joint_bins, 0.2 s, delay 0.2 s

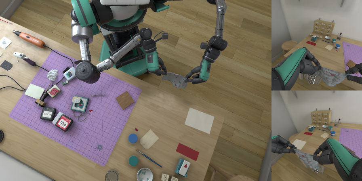R joints 102 20 -76 124 36 -107 142, 506 66 179, 43 52 -74, 77 -64 0, 0, tips 13 39 125, 17 53 126, 7 45 63, -10 43 56, -22 42 51. L joints 114 69 -89 105 111 -45 35, 587 154 173, -12 -66 -74, -99 17 1, 0, tips 15 -37 126, 17 -49 125, 6 -45 63, -10 -43 56, -22 -42 51. Torso joints 112. Camera 761 -202 1046, -25 10 -96, 39 92 0

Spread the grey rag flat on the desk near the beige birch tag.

128 128 128 128 128 128 128 0 128 128 128 128 128 128 128 128 128 128 128 128 128 128 128 128 128 128 128 128 128 128 0 128 128 128 128 128 128 128 128 128 128 128 128 128 128 128 128
